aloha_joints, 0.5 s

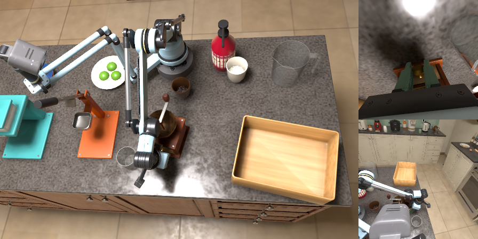R joints 48 47 126 -1 111 -168, 275 -304 32, -25 25 -93, -85 -52 9, 27. Camera 650 -355 1019, -40 17 -90, 65 75 -14
[0.829, 0.828, 2.201, -0.014, 1.935, -2.933, 0.29]

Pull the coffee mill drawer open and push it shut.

[0.845, 0.979, 2.061, -0.019, 1.935, -2.950, 0.00]
